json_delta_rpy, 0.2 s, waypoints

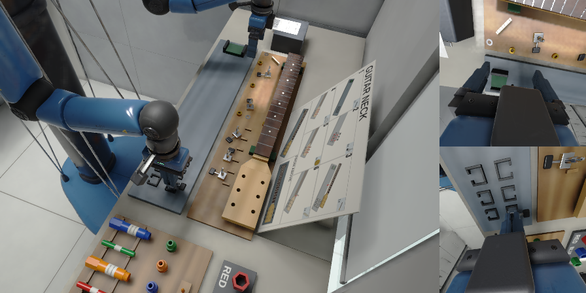R 412 -215 61, 1 -2 -100, 100 0 1, 6. L 473 345 88, 0 0 -100, 0 -100 0, 94. Base. Camera 631 -537 742, -16 55 -82, 94 33 3

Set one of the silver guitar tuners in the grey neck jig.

{"right": {"position": {"x": 0.7, "y": 0.4, "z": -5.3}, "rotation": {"roll": -2.2, "pitch": -2.3, "yaw": 0.0}, "grip": 0.00}, "left": {"position": {"x": -0.2, "y": 0.1, "z": 0.1}}}
